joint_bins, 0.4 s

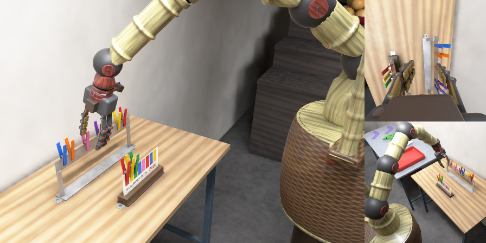R joints -41 51 6 77 -18 31 -48, 657 493 230, 31 7 -95, 92 21 32, 64. Torso joints 396. Camera -226 1058 819, 59 -66 -46, -74 -67 3

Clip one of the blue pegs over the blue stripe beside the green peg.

127 167 111 71 138 158 116 124 128
